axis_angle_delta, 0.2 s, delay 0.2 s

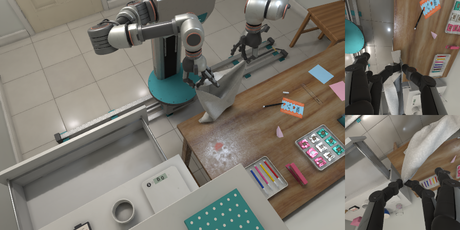R 583 -236 1053, 22 2 -98, 40 91 11, 0, tips 0 -7 146, 23 77 145, 0 10 147, -23 88 141. L 573 44 1047, 21 1 -98, 98 1 21, 0, tips 0 7 145, 23 -78 145, 0 -10 146, -23 -78 145. Base. Camera 1056 -612 1857, -43 24 -87, 48 88 1

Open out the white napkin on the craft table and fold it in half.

right position: -2.3 -0.9 1.8; rotation: 0.24 -0.07 -0.97 17.0; thumb: 0.0 2.0 -1.1; index: 0.0 0.0 0.0; middle: 0.0 -2.8 -1.6; ring: 0.0 0.0 0.0
left position: -2.4 0.1 2.3; rotation: 0.05 -1.00 0.00 2.0; thumb: 0.0 -3.5 -2.7; index: 0.0 0.0 0.0; middle: 0.0 4.8 -4.0; ring: 0.0 0.0 0.0
base: 0.0 0.0 0.0
